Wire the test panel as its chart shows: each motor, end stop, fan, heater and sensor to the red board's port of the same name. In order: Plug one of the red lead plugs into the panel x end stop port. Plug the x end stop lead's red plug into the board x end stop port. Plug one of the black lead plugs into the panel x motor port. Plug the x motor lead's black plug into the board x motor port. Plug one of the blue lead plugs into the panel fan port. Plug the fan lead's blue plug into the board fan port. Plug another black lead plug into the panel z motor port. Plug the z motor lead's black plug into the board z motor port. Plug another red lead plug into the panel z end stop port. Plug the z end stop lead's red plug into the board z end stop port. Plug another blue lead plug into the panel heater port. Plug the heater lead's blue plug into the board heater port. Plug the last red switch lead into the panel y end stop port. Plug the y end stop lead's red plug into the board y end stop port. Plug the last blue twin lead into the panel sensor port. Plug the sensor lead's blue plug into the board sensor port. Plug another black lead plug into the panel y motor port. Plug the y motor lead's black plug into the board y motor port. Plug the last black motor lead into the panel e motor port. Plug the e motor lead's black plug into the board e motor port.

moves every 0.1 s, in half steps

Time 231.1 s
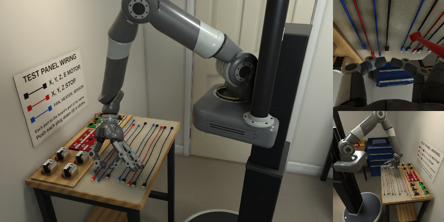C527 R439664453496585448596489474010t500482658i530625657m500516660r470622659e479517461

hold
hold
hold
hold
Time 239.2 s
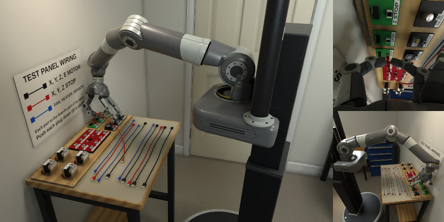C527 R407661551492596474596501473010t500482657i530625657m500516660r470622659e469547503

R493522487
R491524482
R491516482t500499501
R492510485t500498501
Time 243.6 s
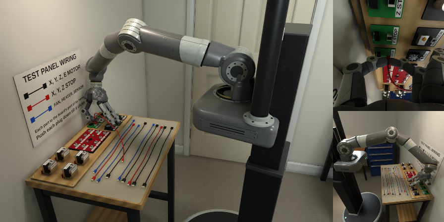C527 R405666547492596473596500473003t500485658i530617664m500511660r470617664e468550501

R503508499i500501499m500491496r500501499
R502512496
R502516496t500506497m500490495
R503518499
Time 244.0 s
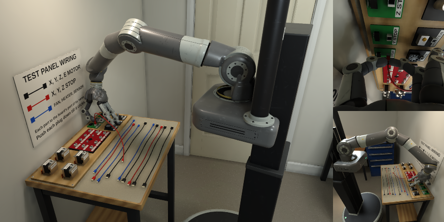C527 R405666547492596474596501473003t500485657i530615665m500511659r470615665e468550501

Rt500508496i500502498m500489494r500502498
Rm500488494r500502499
hold
Rt500509496i500503497m500486493r500502498
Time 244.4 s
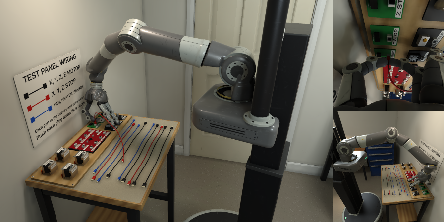C527 R405666547492596474596501473003t500485657i530612667m500512659r470615665e468551501

hold
R503506499t500510495i500504497m500485492r500497502
R503498499i500504497m500484492r500494504
R503496499
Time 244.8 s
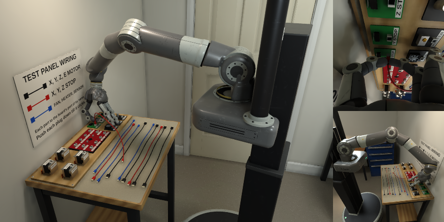C527 R405666547492596473596501473003t500485657i530611668m500511659r470613666e468550501

Rt500511494m500483490r500495503
Rt500512493i500503498m500482489r500495503
R500500500
Rt500513493i500502499m500481488r500496502
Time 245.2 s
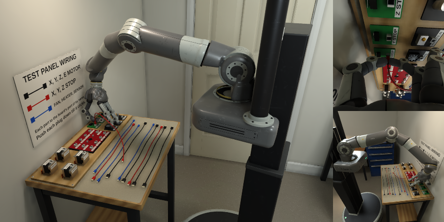C527 R406666547492596473596500473002t500485658i530613667m500511660r470607670e468550501

R500506500t500514492m500480487r500497502
R500510500
R501512498t500515491i500499501m500478486r500497501
hold
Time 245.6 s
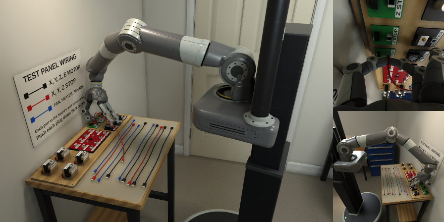C527 R405666547492596473596501473002t500485658i530613667m500511660r470604672e468550501

R501506498m500477485r500497501
R501502498
Rt500516490i500499500m500476484r500498501
Rt500517490m500475483r500498502
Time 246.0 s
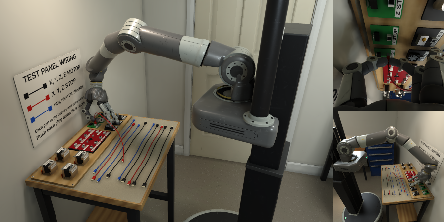C527 R405666547492596473596500473002t500485658i530610669m500511660r470601673e468550501

hold
Rt500518489i500502498m500474482r500498502
Ri500506496m500473481r500498501
R501504498t500513491i500506496m500480486r500505497
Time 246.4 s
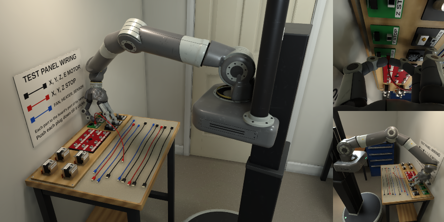C527 R405666547492596473596500473002t500486658i530605672m500511660r470599675e468550501

R503506499t500504497i500511492m500492495r500515491
Rt500498499i500517487m500502499r500522485
R502504501t500497500i500516487m500504500r500520485
R503500504
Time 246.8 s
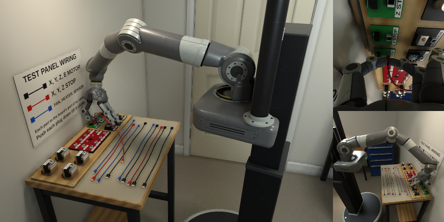C527 R406666547492596473596500473003t500485657i530616665m500511659r470616664e468550501

R503492508i500505496
R503478515
R505462521i500505496
R504436522
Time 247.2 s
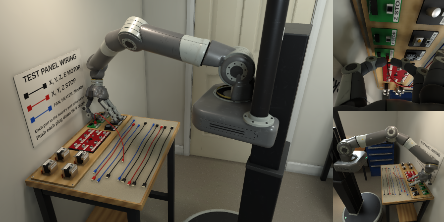C527 R407662550492596473596500473008t500483658i530623659m500515660r470624657e469548503

R504414518
R503402513503498499500
R504402505504494497500i500502498
R516410486504490497500
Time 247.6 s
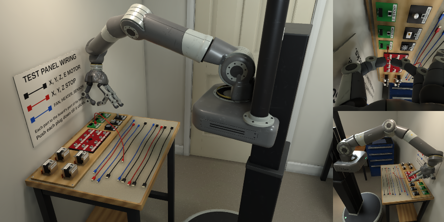C527 R408642553493597475597501475009t500483658i530623659m500515660r470624657e472537501

R533424467504490497500
R547454443505492498500i500503497
R557486428505492498500
R561502421504490497500
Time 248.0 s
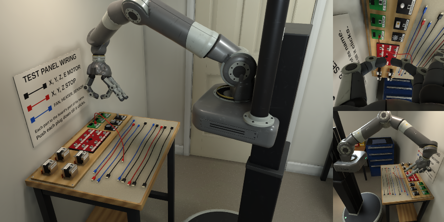C527 R417632542495597478598501481009t500483658i530623659m500515660r470624657e476521488

R563504422505490496500
R563506422505492496500
R564506420505492496500e529462427
R563506422506490496500
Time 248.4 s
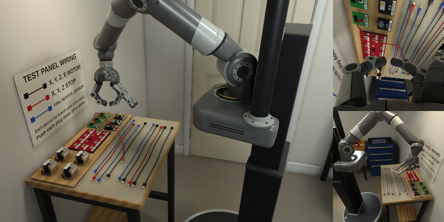C527 R431633525498598481599500488009t500483658i530622659m500515660r470624657e483511472

R560508423506490496500
R558514422505492496500
R552524421504492497500
R540538422504492497500
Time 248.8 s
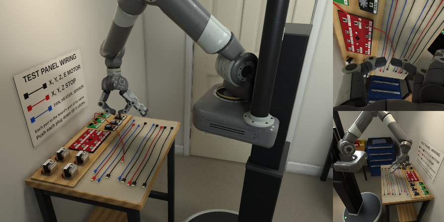C527 R443636507500599485600499494009t500483658i530622659m500515660r470624657e490504459

R528552424505492496500
R519564429506490496500
R514570429505490498500
R513568430504492500500
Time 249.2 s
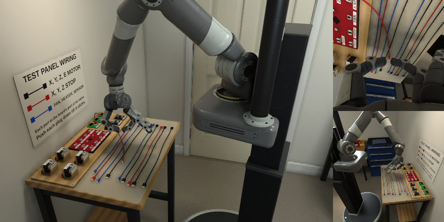C527 R448650491502599489600498501009t500483658i530622659m500515660r470624657e490507449

R513566435504494497500
R509556444
R506542458
R506526471
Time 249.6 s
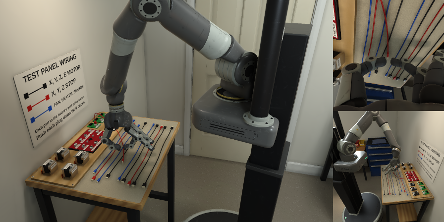C527 R450662479504600491600496504009t500483658i530622659m500515660r470624657e487514442

R504516484
R502508492
Re500502496
hold
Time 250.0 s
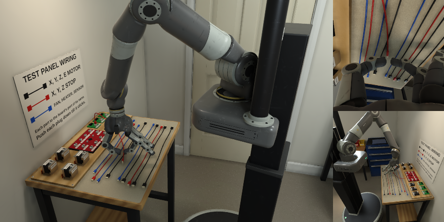C527 R450664476504600491600496504009t500483658i530622659m500515660r470624657e487515441

hold
R499518502
R499534502
R499536502
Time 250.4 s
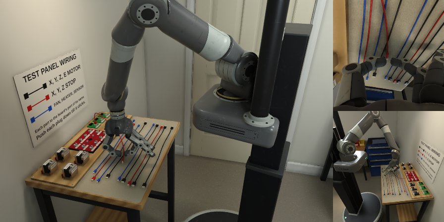C527 R450668477504600491600496504009t500483658i530622659m500515660r470624657e485517441

R499528502
R499520502
R500514500
R509508500
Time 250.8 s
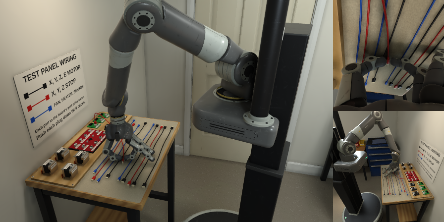C527 R450673477504600491600496504009t500483658i530622659m500515660r470624657e482521442

R518502500
R527500500t500501500
R527502500498500499500
R514502503488500498500
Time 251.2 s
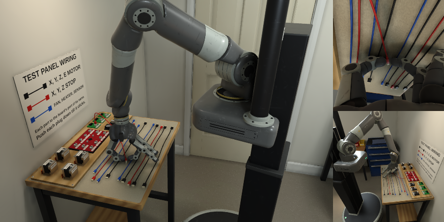C527 R454673477504599491600497504009t500482658i530622659m500515660r470624657e482519443

R503500504476502494500
R497500505471502494500
R500500504470502493500
R501498503470502493500
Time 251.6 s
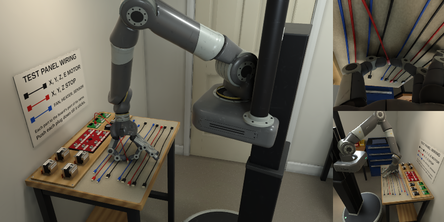C527 R455673477507596472600493503009t500483658i530622659m500515660r470624657e477521457

R500500504470502493500
R498500504468502492500
R500500504470502493500
R501500503481502497500
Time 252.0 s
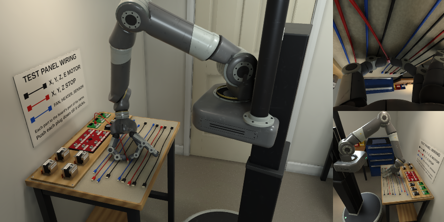C527 R455673477511587451599489504008t500483658i530622659m500515660r470624657e473526472

hold
hold
R500502500
Rt500504500i500502498m500496500
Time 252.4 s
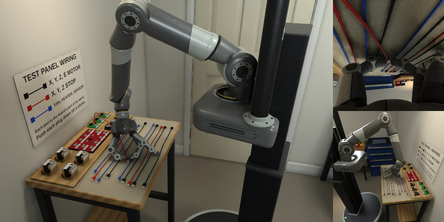C527 R455673477511585449599489504008t500483658i530622659m500515660r470624657e472527474

Rm500495500
Rt500504500m500495500
Rt500499500m500499500
Rt500502499i500501499m500497498r500498503
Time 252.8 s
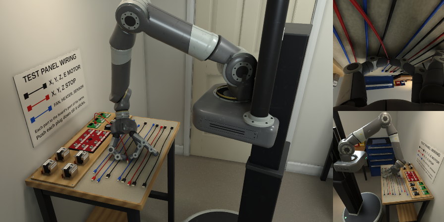C527 R455673477511585449599490504003t500486658i530621660m500512661r470624657e472527474

Ri500499501m500496498r500496504
Ri500498502r500494505
Ri500498502r500492506
Ri500497502r500492506
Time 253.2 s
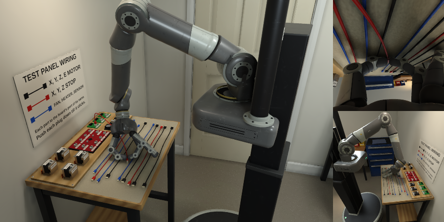C527 R455673477511585449599489504002t500486658i530620661m500511660r470618662e472527474

Rr500493505
hold
hold
R498494499t500505498m500493496
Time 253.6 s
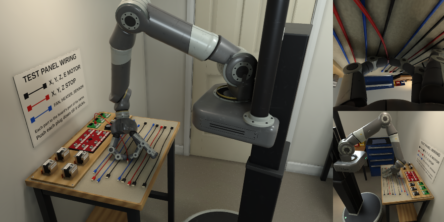C527 R455673477512585449599489504002t500486658i530617664m500511660r470612667e472527474

R498484499t500508495i500499501m500487492r500497502e505490491
R498476499t500512493i500498502m500482488r500493505e509484491
R501472498t500510494i500497502m500485491r500492505
R500476500t500507496i500495503m500490494r500492505
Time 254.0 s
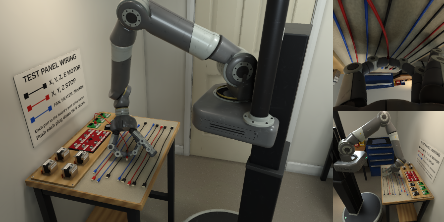C527 R455668477511585449599489504000t500487658i530613667m500510660r470606671e474523472

R500482500t500505497i500496503m500492496r500493504
Ri500494503r500493503
Ri500495503
Ri500497502r500496502
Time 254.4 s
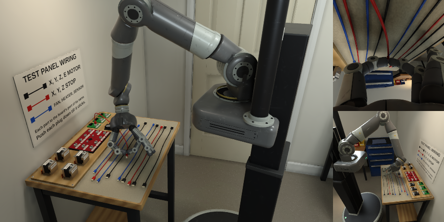C527 R455666477511585449599489504000t500487658i530605672m500510660r470597675e475521472

Ri500495503r500497501
R500498504502498501500i500496502
R499494515508490506500i500499501
R498490526517480515500i500499500
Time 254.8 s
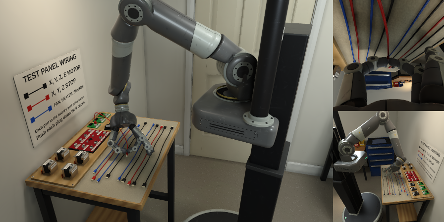C527 R455665480510588453599493508000t500487658i530603673m500510660r470594676e476521471

R495488531522476518500t500506497i500499500m500491495
R497486532522476518500t500507496i500502499m500489494
R496486534522476518500t500508495i500498500m500487492
R496488534524476519500t500509494i500498501m500486491
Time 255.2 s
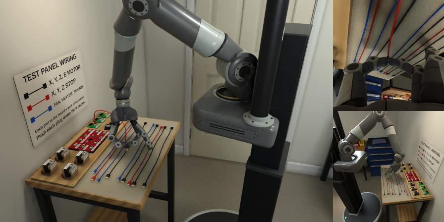C527 R453663487504595470596504527000t500487658i530601674m500510660r470594676e480515464

R499488533524476519500t500510494i500500499m500484490
R499488533522476518500t500511493i500497501m500482489
R498488535522476518500i500497501
R496488534521476520500t500512493i500495502
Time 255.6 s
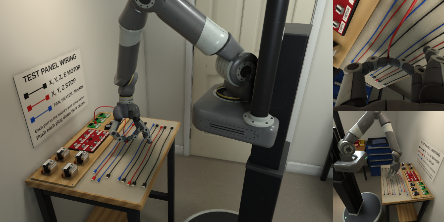C527 R453660495494599486588511545000t500487658i530598675m500510660r470594676e485509460

R497488532524476519500i500496502m500482488
R497488532524478519500e521478495
R498490530521478520500e518480505
R500490531520478517500e513486500
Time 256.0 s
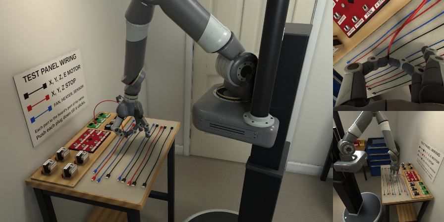C527 R452658503481598500577515562000t500487658i530595676m500510660r470594676e490504461

R500490531520478517500e506500476
R498490530520478517500e496518446
R498492530522478518500e487538424
R494492533521476520500e481558409
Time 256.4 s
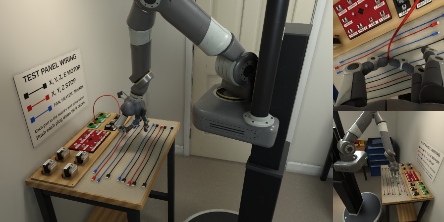C527 R451656510468594511563513576000t500487658i530595677m500510660r470594676e489507451

R489492535523476521500e475578404
R485494533523476521500e472592409
R480498530523476521500e472604418
R476502526523478521500e477616427
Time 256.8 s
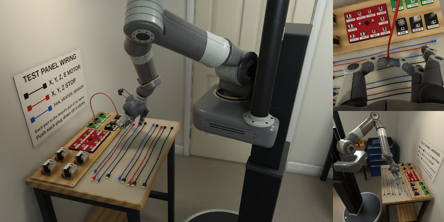C527 R447654517452586519546507588000t500487658i530595677m500510660r470594676e483526432

R473504522521478520500e480630429
R472506519521476520500e485644438
R464510517519476519500e490642450
R453514516518480518500e496632469
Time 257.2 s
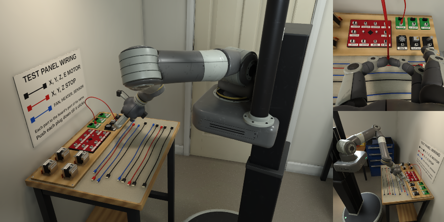C527 R439655521438575522530497595000t500487658i530595677m500510660r470594676e480555419

R445516515511488513500e503614477
R441516514
R449514512e505574494
R468512510499500502500e508570493
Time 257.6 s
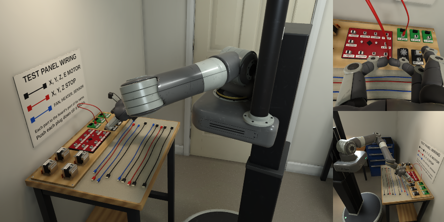C527 R428658525435572522526495596000t500487658i530595677m500510660r470594676e480574416

R485506503e505536494
Rt500510493m500484490
Rt500507496i500499500m500489494r500499501
Rt500506496m500491495
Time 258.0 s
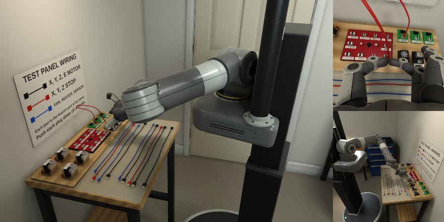C527 R427659525434572522527495596000t500487658i530594677m500510660r470594676e481578416

hold
R500500500
Ri500501500r500501500
hold
R489506499499498497500e501518503
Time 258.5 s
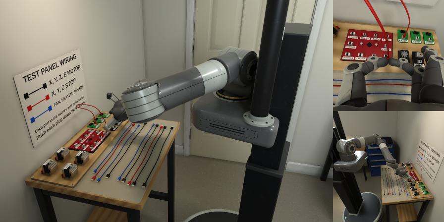C527 R427659525434572522527495596000t500487658i530594676m500510660r470594677e481578416

R470516498497496492500e502538505
R467520499498496490500e503540504
R481518502e504534502
R495514502e507534499
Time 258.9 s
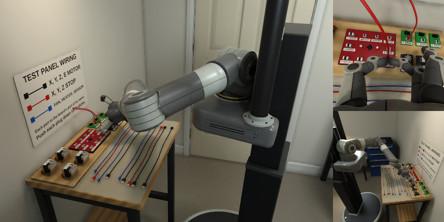C527 R421662525437576519524495597000t500487658i530595677m500510660r470595677e481586417

R497510501e509530496
R498506499e508524497
R500504500e504510497
R501504498496500494500t500507496m500489494
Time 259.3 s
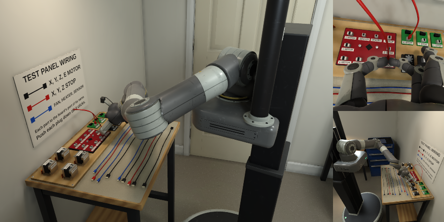C527 R421664525437575520524495597000t500487658i530595677m500510660r470595677e483591416

R501502498492502480500t500508495m500487492
R503502499490502472500t500509494m500486491
R504500500489504469500t500510494m500484490r500499500
R504500500489504469500t500511493m500482488
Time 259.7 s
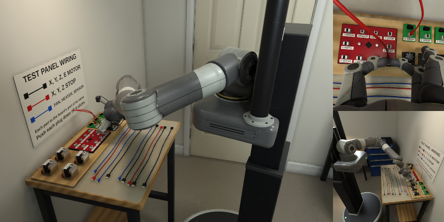C527 R421664524452586515525497597000t500487658i530595677m500510660r470595677e479584420

R504500500490504468500t500512493m500481488e474460534
R504498500490502468500
R504498500489502469500
R504498502491502478500
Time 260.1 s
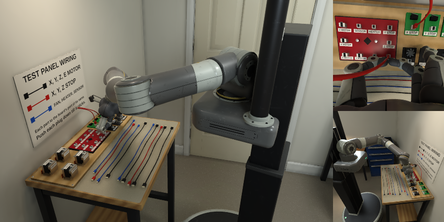C527 R423664524474596508527499596000t500487658i530595677m500510660r470594676e473577427

R502500501497502489500
R500500500499500497500
Rt500511493m500483489
Rm500482488
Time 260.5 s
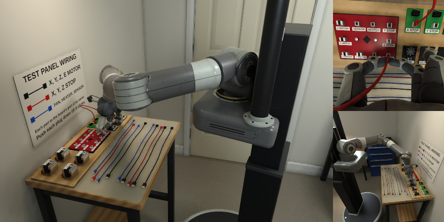C527 R423664524478597507527499596000t500487659i530595677m500510660r470594676e472576429

hold
Rt500513491m500479486
Rt500510494i500499500m500484490r500499500
R500502500t500509494m500486491
R500504500
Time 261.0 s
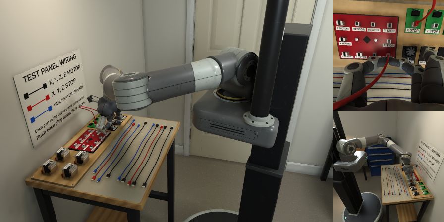C527 R423664524478597507527499596000t500487659i530594677m500510660r470593677e472576429

R500506500t500510494i500501500m500484490r500501500
R499508502t500512492m500481487
R499512502t500514491m500479485
R500514500t500515490m500476483
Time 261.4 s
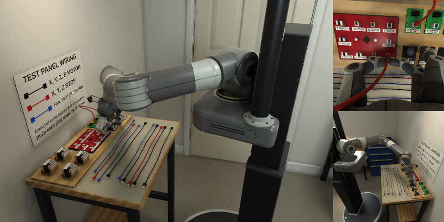C527 R423664524478597507527499596000t500487658i530595677m500510660r470595676e472576429

R500516500t500517488m500474480
R502518501t500518487m500472479
hold
hold
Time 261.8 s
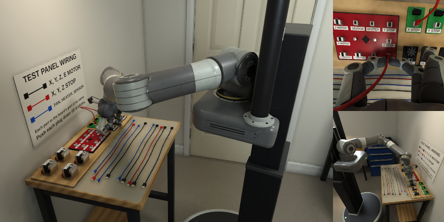C527 R423665524478597507527499596000t500487658i530595677m500510660r470594677e472577429

R500504500
R500498500
R499496502
Rt500517488i500499500m500474480
